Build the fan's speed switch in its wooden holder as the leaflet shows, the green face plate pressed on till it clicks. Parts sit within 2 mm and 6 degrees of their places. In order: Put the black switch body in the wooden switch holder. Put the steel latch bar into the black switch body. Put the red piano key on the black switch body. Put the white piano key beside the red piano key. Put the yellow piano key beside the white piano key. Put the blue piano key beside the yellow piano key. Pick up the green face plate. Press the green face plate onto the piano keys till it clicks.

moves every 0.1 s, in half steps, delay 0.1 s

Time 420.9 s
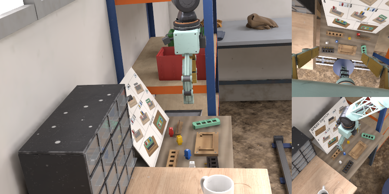C523 R527636564500600500517500599176e602461571

hold
R500502500
R501506498
R503516495500504500500
R506532487500508500460
R510552478500524500460
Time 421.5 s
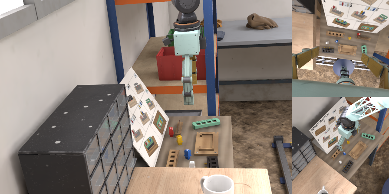C523 R527639564500600500519500598173e600463570

R512568465500542500460
R517574454500558500460
R522572444500566500460
R526562435499568502460
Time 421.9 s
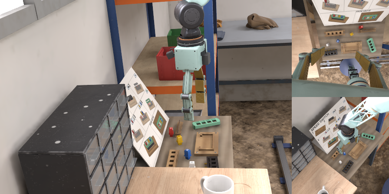C523 R530653556501600501550499587124e591469563

R528550427499568502460
R531542427499568502460
R533552435497570501468
R529568447497572501500
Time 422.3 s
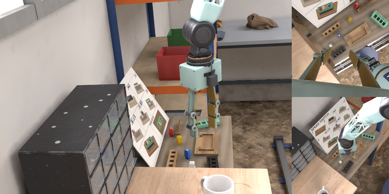C523 R536663541500600501585499552066e586474552

R520580468497572501500
R511584484497568501500
R505574496497556501500
R503556499497540501500
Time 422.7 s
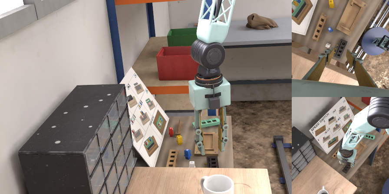C523 R540680535500600501600499504056e574485545

R502530501497522501500
R500514500
R500504500
R500502500
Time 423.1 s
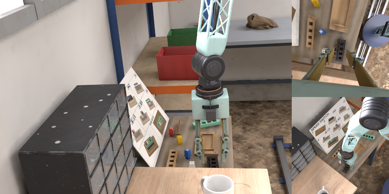C523 R540686535501600500600499490056e571488545

hold
hold
hold
R500502500
R498504499
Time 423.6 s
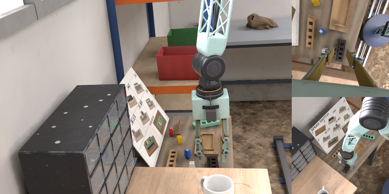C523 R540686535500600500600500491056e571488545

R498508499
R500512500
R500518500
R500522500
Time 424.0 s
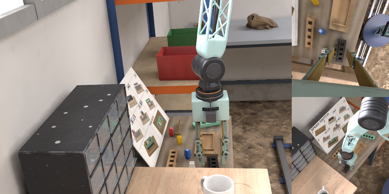C523 R540689535501600500600499491056e569490544

R500520500
R500516500
R500510500
R500506500
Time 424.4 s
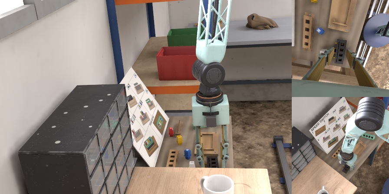C523 R540692535501600500600499491056e566493543

hold
R500500500500500500472
hold
hold
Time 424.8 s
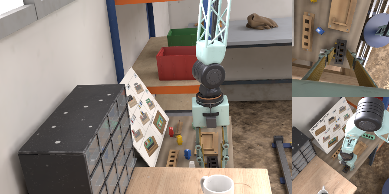C523 R540693535501600500600499491047e566493543

hold
hold
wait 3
R500496500
R500492500
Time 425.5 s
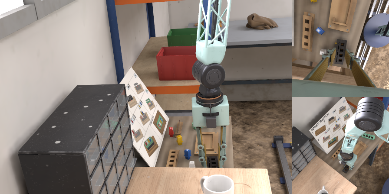C523 R540692535501600500600499491039e566493543

R500482500
R502472501
R501462506
R500460514
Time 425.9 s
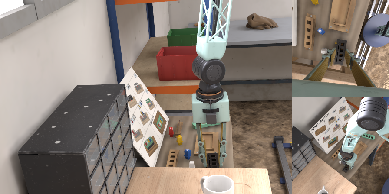C523 R540687536500600500600500491039e570489545

R499468543500502500500
R502480574500504500500
R502492606500506500500
R504498624501506498500
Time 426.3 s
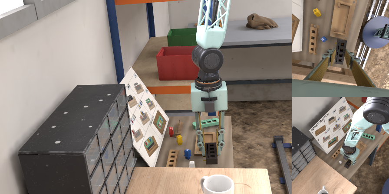C523 R540682549500600499599500489039e572484557

R504506632503508499500
R503512626503508499500
R503516602
R503516573506502499500
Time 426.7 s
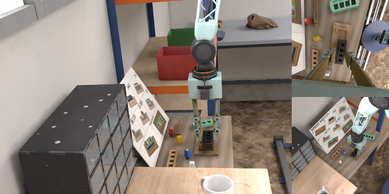C523 R540684574500600497599500483039e569485577

R503512538506500499500
R501508516
hold
hold
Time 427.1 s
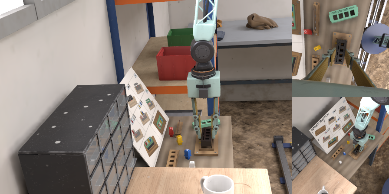C523 R541686579500600499599500483039e567487580

hold
hold
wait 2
R498502499
R498504499
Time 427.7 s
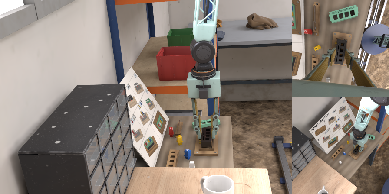C523 R541686579500600500599500483039e567487579

R500508500
R500510500
R500512500
R500512500
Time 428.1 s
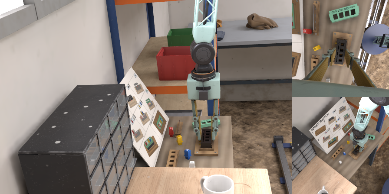C523 R540688579500600500599499483039e566488579

R500510500
R500506500
R500502500
hold
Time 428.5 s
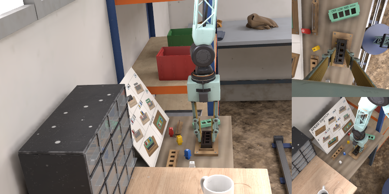C523 R540690579500600500599500483039e564490579

hold
R500502500502500501512
hold
R500502500500500500500
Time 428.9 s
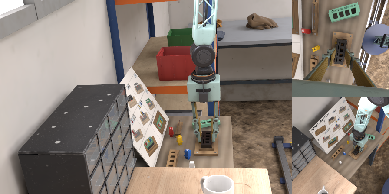C523 R540690579500600500599500483051e564490579

hold
hold
hold
R500498500
R500494500
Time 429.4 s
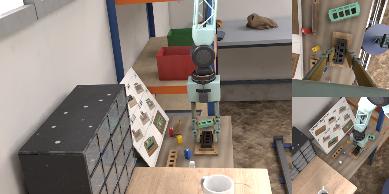C523 R540690579500600500599500483051e564490579

R500486500
R500478500
R498472503
R492470512500500500469
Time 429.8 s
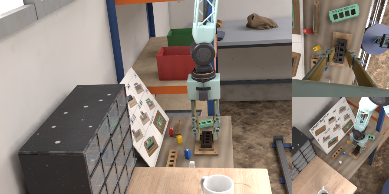C523 R540686579500600500599500483051e568486579

R477474533
R463482557
R444494581
R434504595
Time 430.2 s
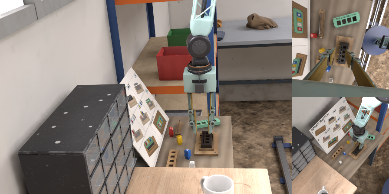C523 R535682588500600500599500483031e570485587

R429512602
R431518600
R441520588
R454518570
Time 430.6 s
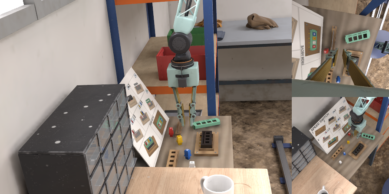C523 R520684608501600498599498483020e565492602

R473512542
R486506520
R497504505
hold
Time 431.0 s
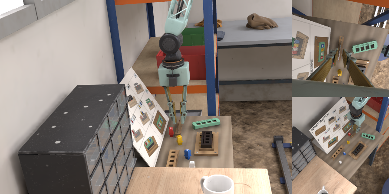C523 R515686616501600499599499483020e563495605

hold
hold
hold
hold
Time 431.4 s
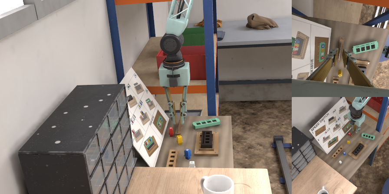C523 R515687616500600500599500483020e563494605

R500500500500502500500
R498502499
R498506499
R500510500
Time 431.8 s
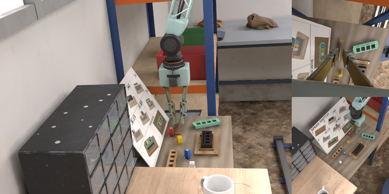C523 R515687615500600500598500482020e562495605

R500514500
R500516500
R500514500
R500512500
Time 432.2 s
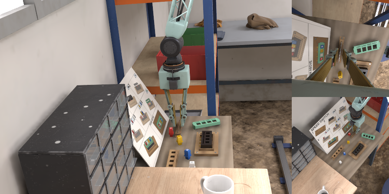C523 R515690615500600500598500482020e561497605

hold
R500504500
hold
R500500500500500500480
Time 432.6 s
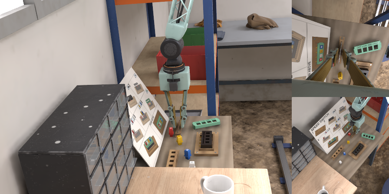C523 R515691615500600500598500482020e560498605

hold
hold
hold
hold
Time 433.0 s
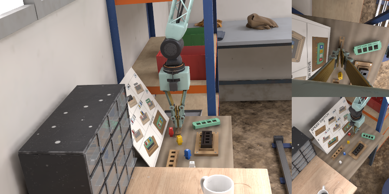C523 R515691615500600500598500482001e560498605

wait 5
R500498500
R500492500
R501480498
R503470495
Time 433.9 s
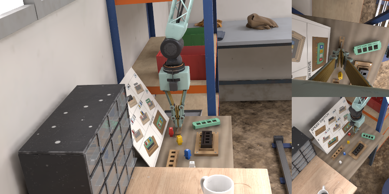C523 R515690615500600500598500482001e561496605

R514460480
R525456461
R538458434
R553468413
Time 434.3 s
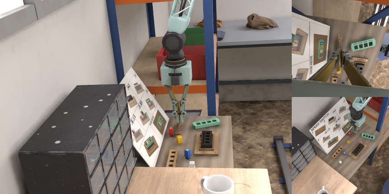C523 R519682610500600500598500482000e568488599

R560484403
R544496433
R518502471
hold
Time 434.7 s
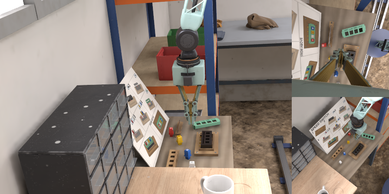C523 R529678594499600501598501482000e571484589

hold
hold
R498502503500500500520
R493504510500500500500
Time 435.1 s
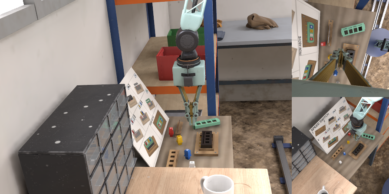C523 R528679594500600500598500482000e571484589

R483510527
R471518546
R461524563
R454526573
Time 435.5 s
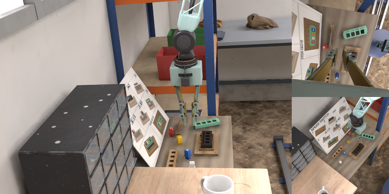C523 R524681601501600500598499482020e567488596

R458526571
R466520557
R478514538
R487506518
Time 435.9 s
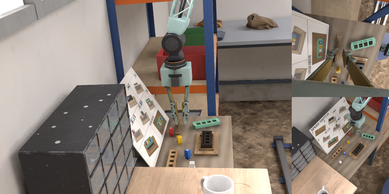C523 R516686614501600499598499482020e563494604

R495502507
hold
hold
hold
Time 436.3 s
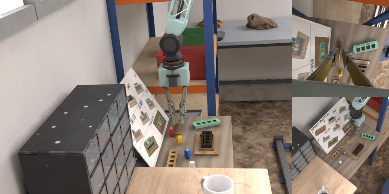C523 R515687615500600500598500482020e563495605

hold
hold
R503502499
R503506499
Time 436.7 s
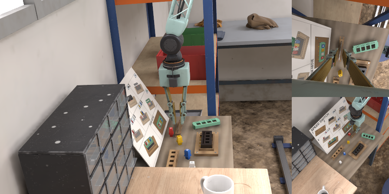C523 R515687615500600500598500482020e563494604

R500510500
R499514502
R500516500
R500514500
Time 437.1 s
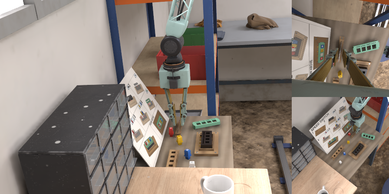C523 R515689615500600500598500482020e561496605

R500512500
R500506500
R500504500
hold
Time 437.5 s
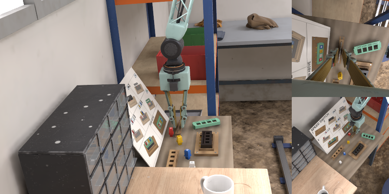C523 R515691615500600500598500482020e560498605

R500500500500500500480
hold
hold
hold
hold
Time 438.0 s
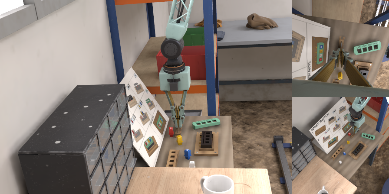C523 R515691615500600500598500482001e560498605

hold
hold
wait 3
R500498500
R500492500
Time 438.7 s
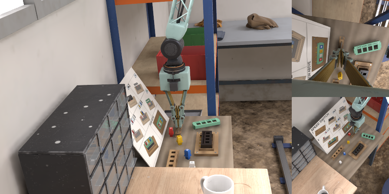C523 R515691615500600500598500482001e560498605

R501480498
R503470495
R514460480
R523456463
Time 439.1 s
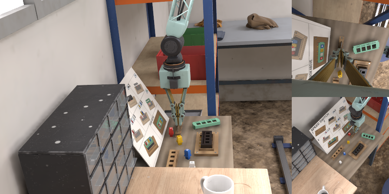C523 R516686615500600500598500482001e564493603

R538458434
R553468413
R562484400
R563496398
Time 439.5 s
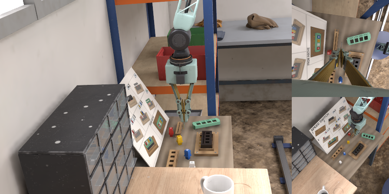C523 R525679600499600501598501482001e571484591

R559510404
R550514420495498497500
R535516446
R519516472
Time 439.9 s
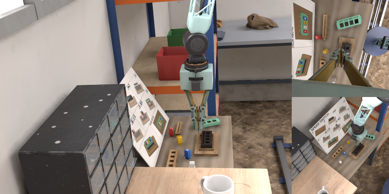C523 R536680582499600501599501483001e571483580

R507512490
R501508498
hold
hold
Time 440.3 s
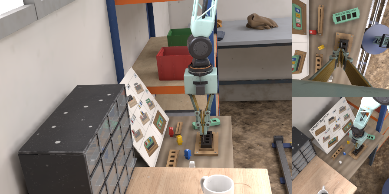C523 R538682580500600500599500483001e570484580

hold
hold
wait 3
R500502500
R500504500
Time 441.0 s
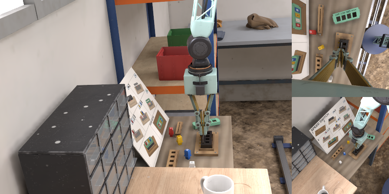C523 R538682580500600500599500483001e570484580

R500506500
R500508500
R500508500
R500506500
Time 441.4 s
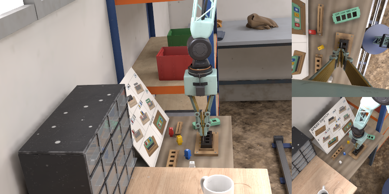C523 R538684580500600500599500483001e568486580

hold
hold
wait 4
R500502500
hold
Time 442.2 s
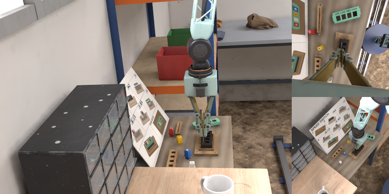C523 R538685580500600500599500483001e568486580

R500504500
R500506500
R500510500
R500508500
